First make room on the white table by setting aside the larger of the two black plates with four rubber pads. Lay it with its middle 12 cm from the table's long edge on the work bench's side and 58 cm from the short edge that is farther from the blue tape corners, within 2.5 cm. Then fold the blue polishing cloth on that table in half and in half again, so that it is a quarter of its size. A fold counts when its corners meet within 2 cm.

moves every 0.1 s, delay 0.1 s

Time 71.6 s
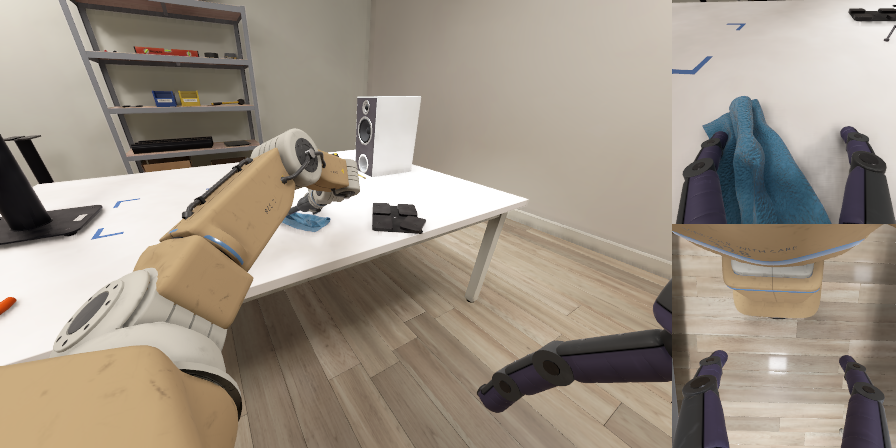C528 R534545256485599493454500589126t500426646i500574647e553500208 L468589442452558566581500558126t500574646i500426646e478525351

L501499500i500505502
L501498500
L501495499
L500491499i500503501
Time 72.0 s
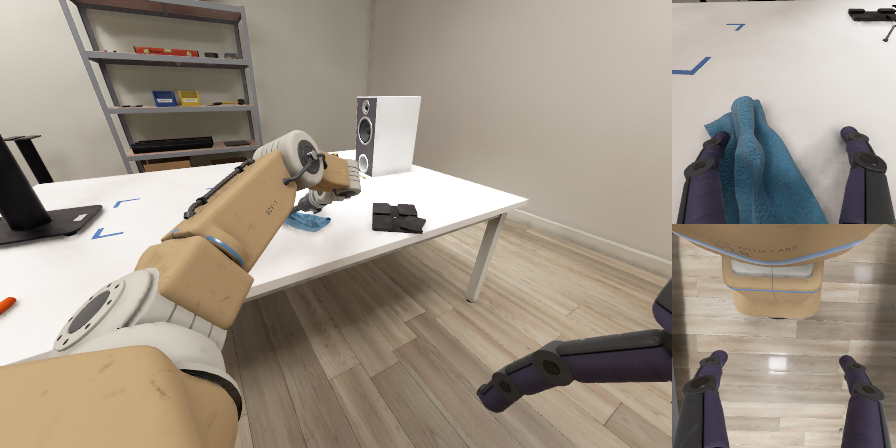C528 R534545256485599493454500589126t500426646i500574647e553500208 L469588442452558566581500558126t500575646i500429648e479525351

L499486499
L499483499i500497499
L500488498i500496499
hold
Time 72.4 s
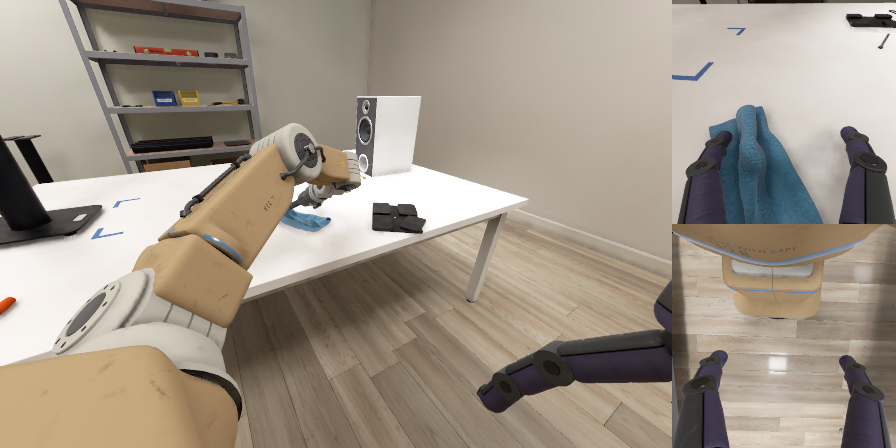C528 R534545256485599493454500589126t500426646i500574647e553500208 L469584442453558567581499558126t500575646i500429648e478523351

Li500498499
hold
L499495498t500493500i500507499
L499485498t500487500i500511500
L501476495500501500500t500488500i500511500
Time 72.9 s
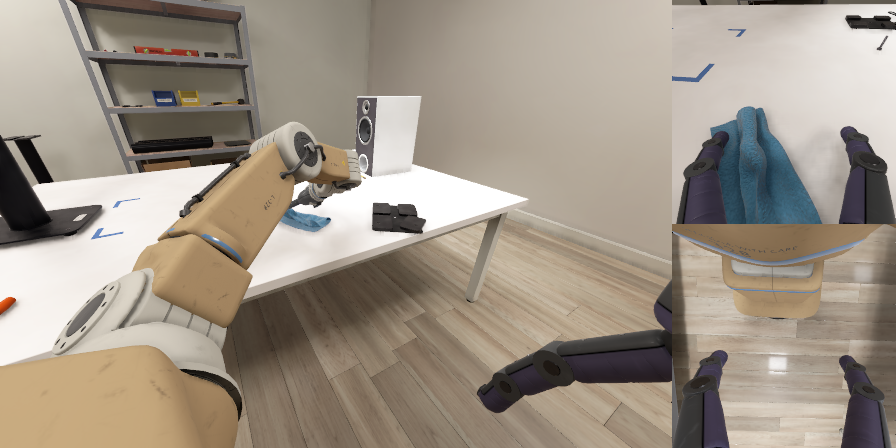C528 R534545256485599493454500589126t500426646i500574647e553500208 L469583442453558567581499558124t500571646i500430647e478521350

L506473484501504501500t500490500i500511500
L511475473501507501500t500493500i500511500e479471491
L514477465501510501500t500495500i500511500
L516480462501511501500t500495500i500509500
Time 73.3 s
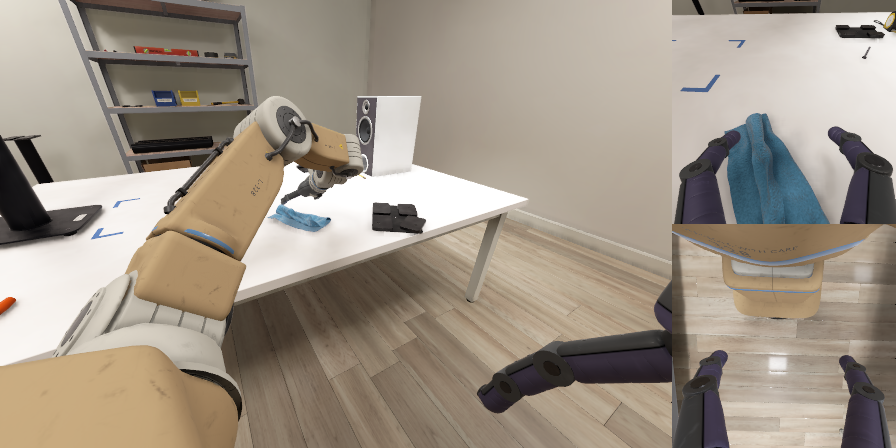C528 R534545256485599493454500589126t500426646i500574647e553500208 L473573435458557571586499552097t500558646i500444647e469509346

L516481461501511501500t500494500i500504500
L515482463501510501500t500493500i500503500
L509488477t500501500i500506500
L503496492500501500500t500493501i500519499
